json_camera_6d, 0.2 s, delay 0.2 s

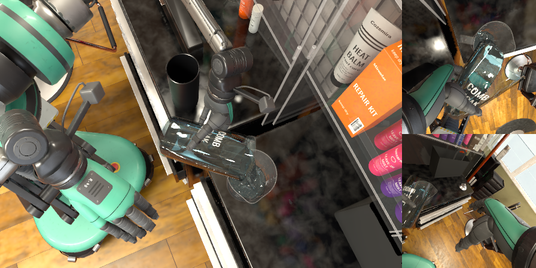R -129 107 640, -1 29 96, 81 57 -17, 96, tips 15 -12 123, 21 106 124, 4 106 125, -13 107 122, -28 104 102. L 1 25 868, -56 79 24, -38 1 -92, 94, tips 15 9 124, 20 -100 125, 4 -98 125, -13 -98 121, -28 -92 108. Camera 1030, 1 -29 -96
{"right": {"position": [-0.129, 0.107, 0.640], "rotation": [0.590, -0.771, 0.239, 0.807, 0.566, -0.166], "gripper": 0.096, "thumb": [0.015, -0.012, 0.123], "index": [0.021, 0.106, 0.124], "middle": [0.004, 0.106, 0.125], "ring": [-0.013, 0.107, 0.122], "little": [-0.028, 0.104, 0.102]}, "left": {"position": [0.001, 0.025, 0.868], "rotation": [0.734, 0.611, -0.298, -0.382, 0.008, -0.924], "gripper": 0.094, "thumb": [0.015, 0.009, 0.124], "index": [0.020, -0.100, 0.125], "middle": [0.004, -0.098, 0.125], "ring": [-0.013, -0.098, 0.121], "little": [-0.028, -0.092, 0.108]}}

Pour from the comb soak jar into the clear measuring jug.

{"right": {"position": [-0.130, 0.107, 0.640], "rotation": [0.590, -0.771, 0.239, 0.808, 0.566, -0.167], "gripper": 0.096, "thumb": [0.015, -0.012, 0.123], "index": [0.021, 0.106, 0.124], "middle": [0.004, 0.106, 0.125], "ring": [-0.013, 0.107, 0.122], "little": [-0.028, 0.104, 0.102]}, "left": {"position": [0.000, 0.025, 0.868], "rotation": [0.731, 0.600, -0.326, -0.407, 0.000, -0.913], "gripper": 0.079, "thumb": [0.016, -0.039, 0.124], "index": [0.020, -0.074, 0.128], "middle": [0.004, -0.077, 0.124], "ring": [-0.012, -0.090, 0.122], "little": [-0.027, -0.091, 0.109]}}
